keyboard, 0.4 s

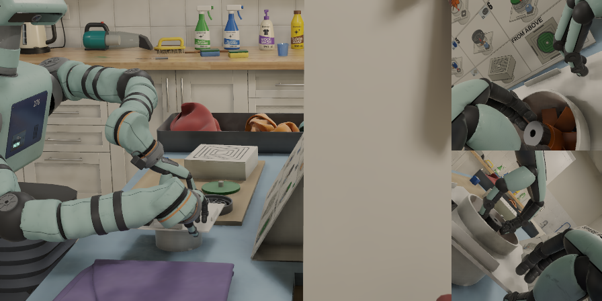R -69 527 1426, 14 87 47, 25 -50 83, 22, tips 12 22 105, 18 56 105, 3 57 105. L -113 516 1514, 0 100 0, -93 0 -37, 28, tips 13 -19 105, 18 -59 105, 4 -60 106. Base. Camera 1400, -1 25 97, 100 2 0

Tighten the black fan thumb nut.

R> x1 thumb 1 0 -1 L> e4 x23 thumb 1 -12 -3 index 0 9 -2 middle 0 5 -2
